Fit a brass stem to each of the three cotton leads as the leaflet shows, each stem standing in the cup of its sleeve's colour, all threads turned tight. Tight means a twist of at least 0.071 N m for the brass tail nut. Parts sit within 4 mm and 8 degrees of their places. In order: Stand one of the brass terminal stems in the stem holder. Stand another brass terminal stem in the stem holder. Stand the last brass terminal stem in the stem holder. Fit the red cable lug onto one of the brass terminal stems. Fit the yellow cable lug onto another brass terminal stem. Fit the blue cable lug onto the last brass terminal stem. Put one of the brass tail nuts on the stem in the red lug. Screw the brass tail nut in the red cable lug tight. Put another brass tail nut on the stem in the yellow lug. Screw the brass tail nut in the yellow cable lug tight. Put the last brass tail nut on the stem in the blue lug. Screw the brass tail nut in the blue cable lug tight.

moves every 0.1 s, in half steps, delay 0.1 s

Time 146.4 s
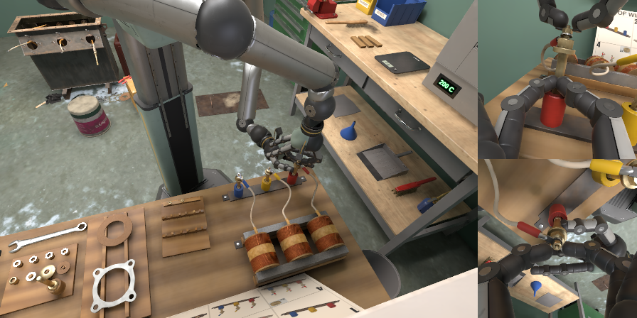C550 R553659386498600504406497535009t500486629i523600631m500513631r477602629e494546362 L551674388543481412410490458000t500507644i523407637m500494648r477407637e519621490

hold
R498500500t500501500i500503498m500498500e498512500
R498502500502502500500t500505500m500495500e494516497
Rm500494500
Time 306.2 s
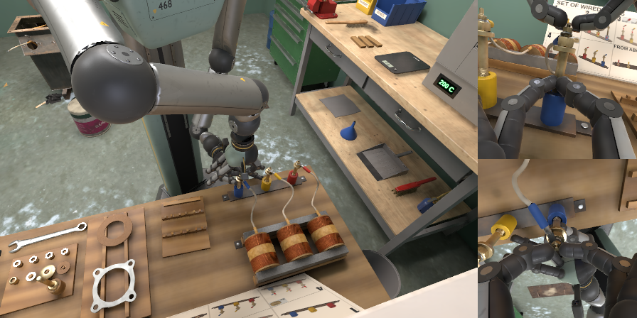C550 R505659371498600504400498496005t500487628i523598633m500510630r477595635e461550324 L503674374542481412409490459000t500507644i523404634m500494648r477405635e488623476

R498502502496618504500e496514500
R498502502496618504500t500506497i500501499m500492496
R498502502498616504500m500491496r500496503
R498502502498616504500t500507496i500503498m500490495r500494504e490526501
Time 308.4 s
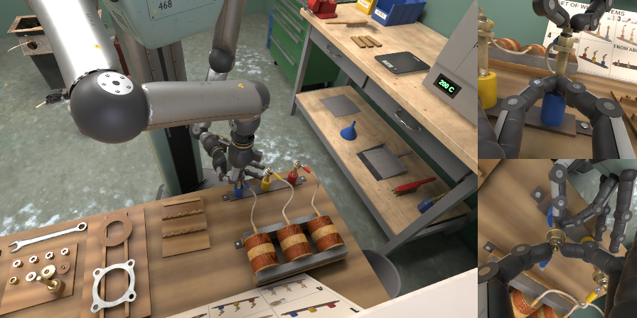C550 R505659372498600504532497595008t500485629i523593637m500511630r477588640e458556324 L503674374542481412409490459000t500507644i523404634m500494648r477405635e488623476

R498500500502384496500t500501500i500505496r500507495e514466501
R498500500502382496500m500501500r500510493
R498498498502384498500i500504496r500508493
R498498498504382498500r500507494
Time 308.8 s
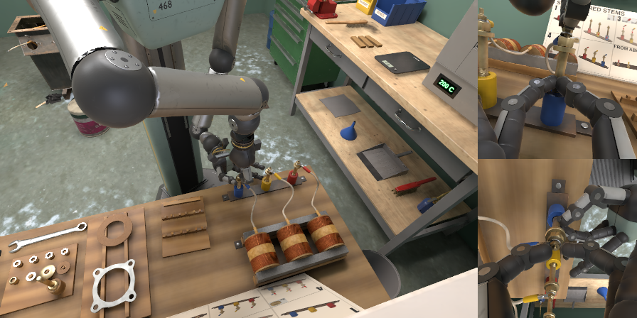C550 R505659372499600504448496585008t500486629i523595635m500512630r477594636e461550324 L503674374542481412409490459000t500507644i523404634m500494648r477405635e488623476

R498500498504382496500i500504497
R498500498502386496500i500503497r500503498e519464509
R498498498502384496500i500504496r500502499 Le501500492
R500498498502382496500i500504497r500501499
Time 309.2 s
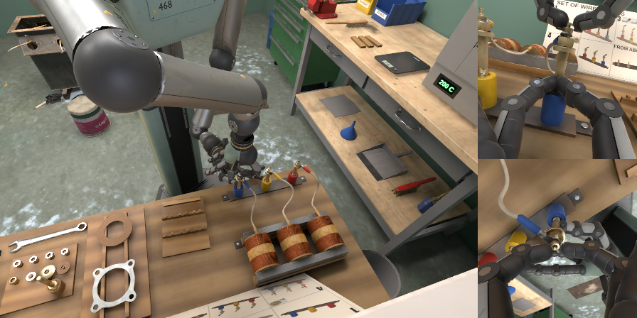C550 R505659371498600504401498514008t500486629i523596635m500512630r477601630e465543326 L503674374543481412409490459000t500507644i523404634m500494648r477405635e488623476

R500500498502382498500i500504497
R500500498502382498500r500500499
R500500500504390498500i500504497r500504496
R498502500502428498500i500504496r500504496
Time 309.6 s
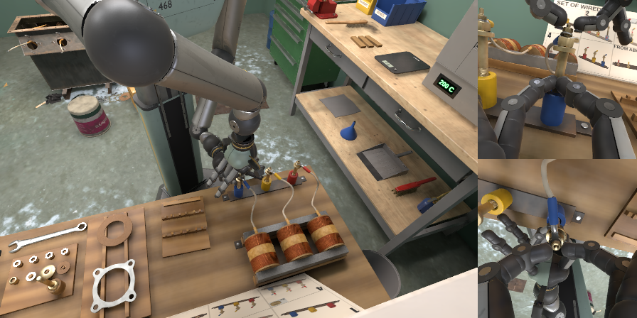C550 R505659371498600504427501432008t500486629i523598633m500512630r477598633e469536329 L503674374542481412409490459000t500507644i523404634m500494648r477405635e488623476

R498500498
Ri500504496
Ri500504496
Rt500501500i500504496m500499500
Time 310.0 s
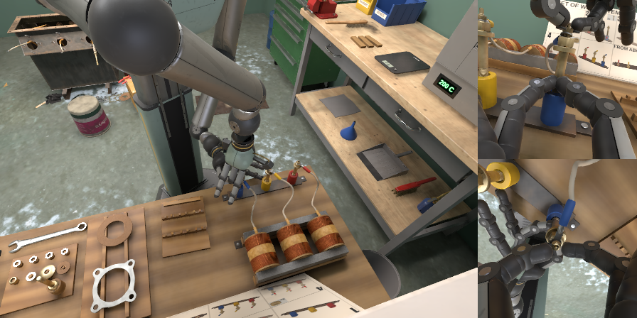C550 R505659371498600504452502412008t500486629i523599633m500512630r477598633e471534330 L503674374542481412409490459000t500507644i523404634m500494648r477405635e488623476

R498500500502500500500t500505500m500496500
R498502502m500495500
Rt500499500e496510496
R498502500500502500500t500501499m500496498r500504496
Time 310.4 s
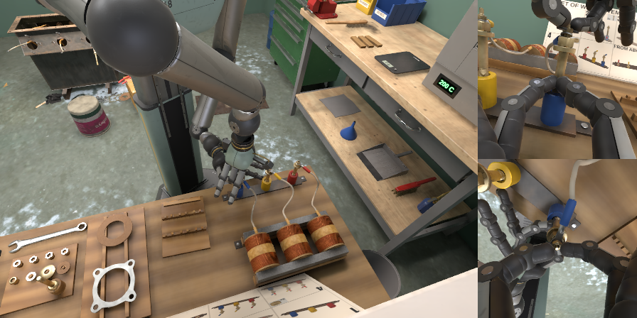C550 R505659371498600504452503412005t500488629i523598633m500511631r477598633e470534330 L503674374542481412409490459000t500507644i523404634m500494648r477405635e488623476

R498504500500524502500t500507495i500502498m500487492r500502498e481534486
R498502502500554502500t500513492i500499501m500480486r500499501e470550478
R498502502498584502500t500515490i500496503m500477483r500496503
R498502502498606504500t500515490i500495504r500495504
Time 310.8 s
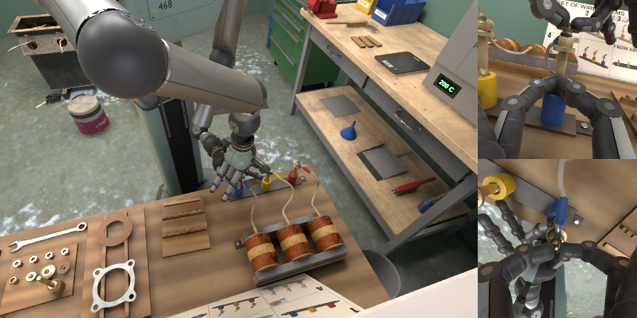C550 R505659371498600505429502429004t500488629i523597635m500510630r477596635e466540327 L503674374542481412409490459000t500507644i523404634m500494648r477405635e488623476

R498502502498614504500i500494504r500494504
R498502502496618504500i500494504r500494504
R498502502496620504500
R498504502498616504500i500495503r500495503
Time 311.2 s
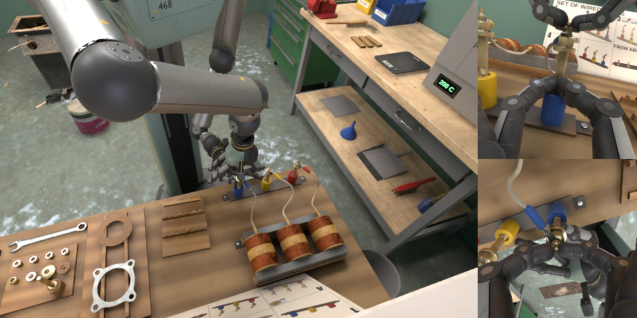C550 R505659371498600505400498506004t500488629i523590639m500510630r477590639e462548324 L503674374542481412409490459000t500507644i523404634m500494648r477405635e488623476

R496502502498618504500i500495503r500495503e490524499
R496502502496618504500
R498504504496618504500i500496502r500496502e492524501
R498504504498618504500
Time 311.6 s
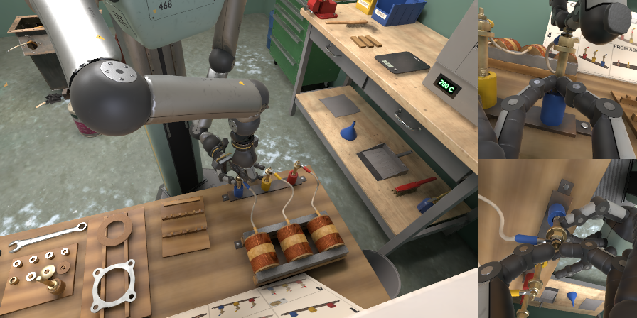C550 R506659371499600504442496581004t500488629i523585642m500509630r477585642e459554324 L503674374542481412409490459000t500507644i523404634m500494648r477405635e488623476

R498504502498618504500
R498504502498616504500i500497501r500497501e496516502
R498504502498618504500e502502502
R498504504498612504500i500497501r500497501
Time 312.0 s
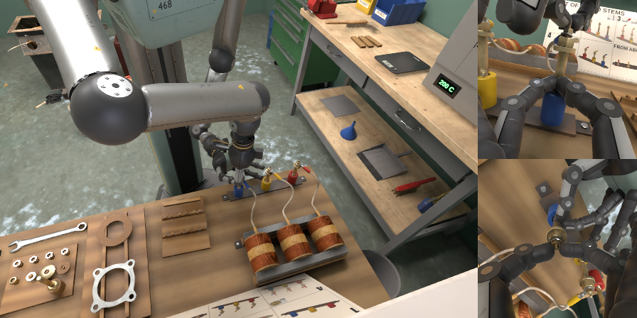C550 R506659371499600504526496596004t500488629i523582644m500509630r477581644e457558324 L503674374542481412409490459000t500507644i523404634m500494648r477405635e488623476

R498504504500574504500i500497501r500497501
R496502502500528502500
hold
R498504504500500500500
